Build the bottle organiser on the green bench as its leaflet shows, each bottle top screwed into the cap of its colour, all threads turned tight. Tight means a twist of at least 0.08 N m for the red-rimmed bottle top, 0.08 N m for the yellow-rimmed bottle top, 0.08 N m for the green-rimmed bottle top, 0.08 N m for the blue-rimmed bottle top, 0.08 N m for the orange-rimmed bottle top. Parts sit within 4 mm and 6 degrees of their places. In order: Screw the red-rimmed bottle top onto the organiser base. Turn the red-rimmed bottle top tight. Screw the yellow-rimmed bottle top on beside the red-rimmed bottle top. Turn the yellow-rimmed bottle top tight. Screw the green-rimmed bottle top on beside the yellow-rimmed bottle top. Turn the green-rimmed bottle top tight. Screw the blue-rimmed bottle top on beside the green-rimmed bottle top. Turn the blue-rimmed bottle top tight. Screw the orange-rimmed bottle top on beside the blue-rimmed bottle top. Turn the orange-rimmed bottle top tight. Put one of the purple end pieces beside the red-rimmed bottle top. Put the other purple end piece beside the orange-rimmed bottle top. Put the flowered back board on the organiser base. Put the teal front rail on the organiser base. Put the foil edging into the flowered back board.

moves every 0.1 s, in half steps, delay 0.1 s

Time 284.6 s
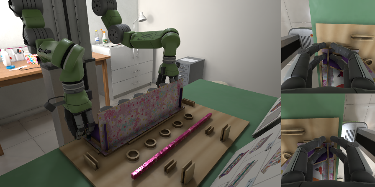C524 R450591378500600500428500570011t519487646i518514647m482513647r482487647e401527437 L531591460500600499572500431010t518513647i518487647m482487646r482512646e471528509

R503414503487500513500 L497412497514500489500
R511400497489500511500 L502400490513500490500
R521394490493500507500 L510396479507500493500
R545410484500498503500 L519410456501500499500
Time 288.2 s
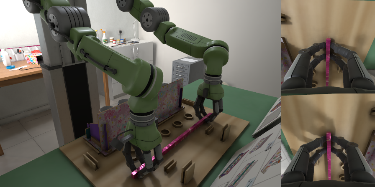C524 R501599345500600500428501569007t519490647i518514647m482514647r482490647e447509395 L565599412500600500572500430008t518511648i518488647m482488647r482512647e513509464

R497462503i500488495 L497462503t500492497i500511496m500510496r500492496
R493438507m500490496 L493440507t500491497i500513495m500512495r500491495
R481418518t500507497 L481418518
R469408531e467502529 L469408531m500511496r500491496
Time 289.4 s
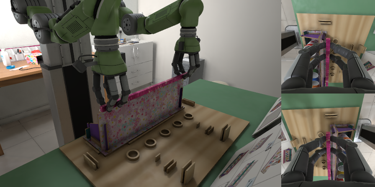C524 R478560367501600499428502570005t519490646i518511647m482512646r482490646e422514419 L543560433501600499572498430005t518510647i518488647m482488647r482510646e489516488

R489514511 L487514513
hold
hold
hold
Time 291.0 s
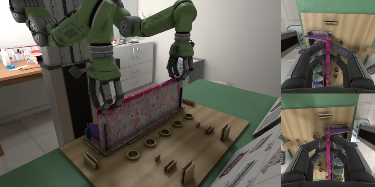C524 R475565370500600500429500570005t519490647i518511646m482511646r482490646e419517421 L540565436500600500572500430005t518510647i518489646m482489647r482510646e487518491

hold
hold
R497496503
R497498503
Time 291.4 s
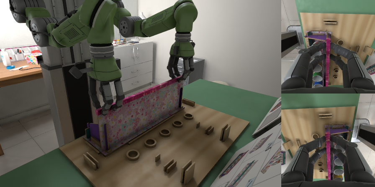C524 R475565370500600500429500570005t519490647i518511646m482511646r482490646e419517421 L540565436500600500572500430005t518510647i518489647m482489647r482510646e487518491

R497504503 L497502503
R497506503 L497504503500500503500
R497504503501498499500 L497504503
R497506503 L497508503500500500500
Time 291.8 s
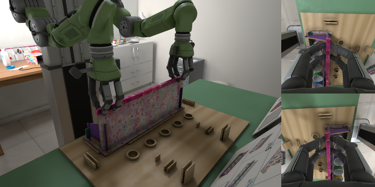C524 R475565370500600500429500570005t519490647i518511646m482511646r482490646e419517422 L540565436500600500572500430005t518510647i518489647m482489647r482510646e487518491

R499498501500500500500i500490496m500492497 L499498501
L500496500
R500498500
hold
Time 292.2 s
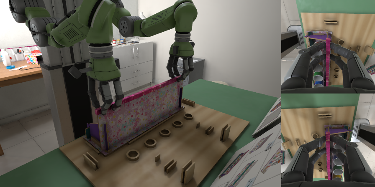C524 R475565370501600500428500570005t519490647i518511646m482511646r482490646e419517422 L540565436500600500572500430005t518510647i518489647m482489647r482510646e487518491

L497498503
hold
hold
R499496501 L499494501
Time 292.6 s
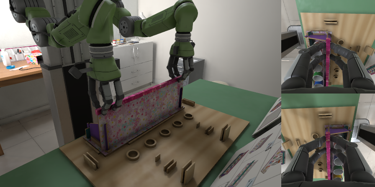C524 R475565370501600500428500570005t519490647i518511646m482511646r482490646e419517422 L540565436500600500572500430005t518510647i518489647m482489647r482510646e487518491

R499494501 L499494501
R497494503 L497496503
hold
hold
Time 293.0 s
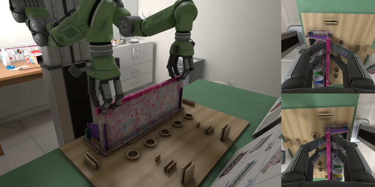C524 R475564370501600500428500570005t519490646i518511646m482511646r482490646e419517422 L539564436500600500572500430005t518510647i518489647m482489647r482510646e487518491

hold
R499498504501500501500 L497498503
R497500506 L497498506
R497502503 L499502504
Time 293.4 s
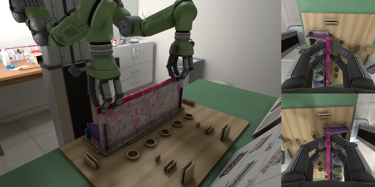C524 R475564371500600500428500570005t519490646i518511646m482511646r482490646e419517422 L539564437500600500572500430005t518510647i518489647m482489647r482510646e487518491

R497506503 L497506503
R499508501 L499508501
R499510501 L497510503
R499510501 L497510503
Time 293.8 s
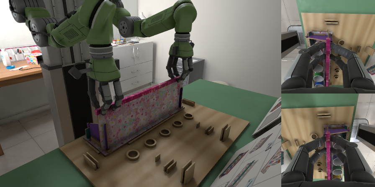C524 R474566371500600500428500570005t519490647i518511646m482511646r482490646e418517422 L539566437500600500572500430005t518510647i518489647m482489647r482510646e487518491

R497510503 L497510503
R497508503 L497508503
hold
L499500501
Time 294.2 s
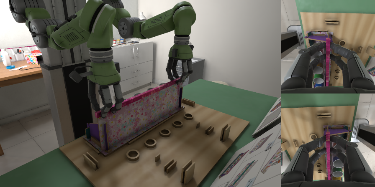C524 R474568371500600501428499570005t519490647i518511646m482511646r482490646e418518422 L539568437500600500572500430005t518510647i518489647m482489647r482510646e486520492

R499498501
hold
Rt500504498i500495498m500496499r500505498 Lt500495498i500506498m500506498r500496499
Rt500500501i500499500m500499500r500501500 Lt500501500i500501500m500501500r500499500
Rt500499500i500501500m500501500r500499500 Li500499500m500499500r500501500
Rt500498500i500501500m500502500r500498500 Lt500501500i500498500m500498500r500502500
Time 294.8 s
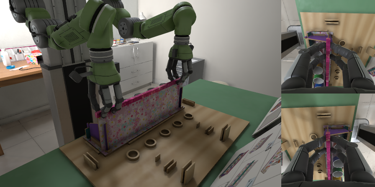C524 R474568371500600500428500570007t519489647i518512647m482512647r482489647e418518422 L539568437500600500572500430007t518511647i518488647m482488647r482511647e486520492

Rt500498499i500502499m500502499r500498499 Lt500502500i500498500m500498500
Rt500497500i500503500m500503500r500497500 Lt500503500i500497500m500497500r500503500
Rt500496500i500503500r500497500 Lt500504500i500497500m500497500r500504500
Rr500497500
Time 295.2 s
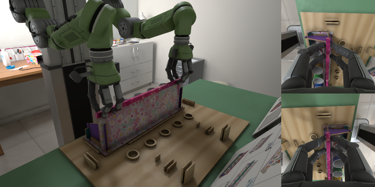C524 R474568371500600501428500570012t519487647i518514646m482514646r482487646e418518422 L539568437500600500572500430012t518513647i518486647m482486647r482513647e486520492

Rr500498500
hold
R499488501t500496500i500504500m500504500r500496500 L499488501t500504500i500496500m500496500r500504500
R499466501 L499466501
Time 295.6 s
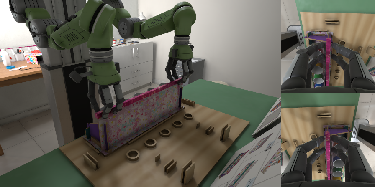C524 R474568371500600501428500570017t519484647i518516647m482516647r482484646e418518422 L539568437500600500572500430017t518516647i518484647m482484647r482516647e486520492

R501440499t500496500i500505500m500505500r500495500 L500442500t500504500r500504500
R506418494t500492500i500509500m500509500r500491500 L504418496t500507500i500492500m500492500r500508500
R509416492t500492500i500508500m500509500r500491500 L509416492t500508500i500492500m500492500r500508500
R511430489m500506500 L511430489
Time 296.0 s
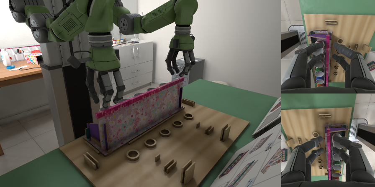C524 R475556370500600500428500570028t519478647i518522647m482522647r482478646e420513421 L539556437500600500572500430027t518522647i518479647m482479647r482521647e488514490

R509456492m500503500r500497500 L510456490m500497499
R504482496 L504480496
R500496500
hold
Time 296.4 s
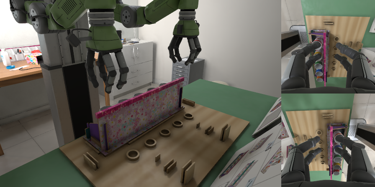C524 R477546368500600500428500570040t519472647i518528647m482528647r482472646e423506418 L542546434500600500572500430039t518528647i518473647m482473647r482527647e490507487

hold
hold
hold
hold
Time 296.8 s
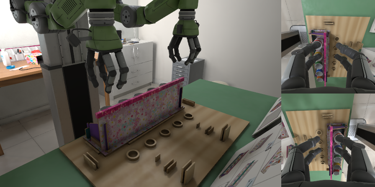C524 R477546368500600500428500570040t519472647i518528647m482528647r482472646e423506418 L541546435500600500572500430040t518528647i518472647m482472646r482528647e490507488

hold
hold
hold
hold
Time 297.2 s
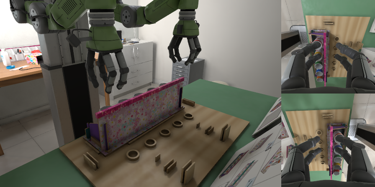C524 R477546368500600501428499570040t519472647i518528647m482528647r482472646e423506418 L542546434500600500572500430040t518528647i518472647m482472646r482528647e490507487

hold
hold
hold
hold
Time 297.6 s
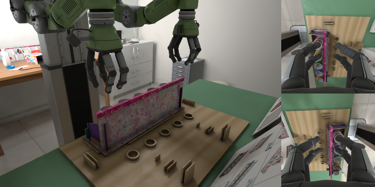C524 R477546368500600501428500570040t519472647i518528647m482528647r482472646e423506418 L541546435500600500572500430040t518528647i518472647m482472646r482528647e490507487

hold
hold
hold
hold
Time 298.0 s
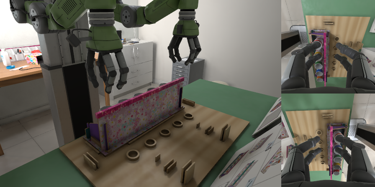C524 R477546368500600501428499570040t519472647i518528647m482528647r482472646e423506418 L542546435500600500572500430040t518528647i518472647m482472646r482528647e490507487

done
